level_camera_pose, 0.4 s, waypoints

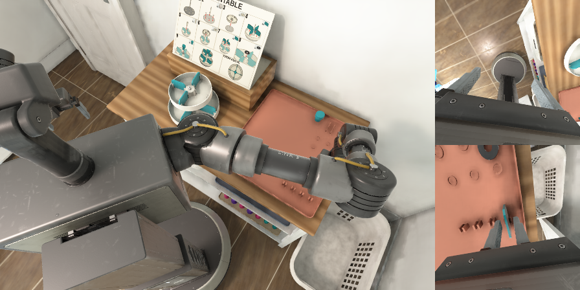R 357 961 354, 0 100 0, 82 0 -57, 26. L -531 691 455, 0 100 0, 94 0 35, 110. Base. Camera 1003, -5 89 45, 100 6 0
R589740339500600500582500443026 L367673364500600500594500535110 B500500500

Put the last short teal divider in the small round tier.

R589740339500600500582500443000
